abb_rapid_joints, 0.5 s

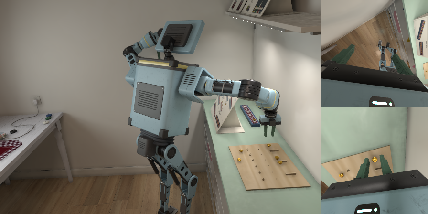R joints 69 104 -79 108 -90 60 -35, 278 -585 878, 0 1 -100, 64 -77 0, 31. L joints 148 62 -92 107 118 -115 51, 379 338 1249, 0 0 -100, 0 -100 0, 110. Torso joints 463. Base. Camera -1103 -1125 1670, 64 67 -37, 70 -71 -10
T_ROB_R: MoveAbsJ [68.7,103.7,-78.8,108.3,-89.7,59.9,-34.6], vmax, fine, tool0;
T_ROB_R: g_MoveTo 30.6;
T_ROB_L: MoveAbsJ [148.2,62.1,-91.9,106.9,118.2,-114.9,50.8], vmax, fine, tool0;
T_ROB_L: g_MoveTo 110.0;
Set_torso [462.8];
Set_base [0.0,0.0,0.0];

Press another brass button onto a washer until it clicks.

T_ROB_R: MoveAbsJ [67.2,114.0,-88.5,100.5,-77.6,50.8,-57.8], vmax, fine, tool0;
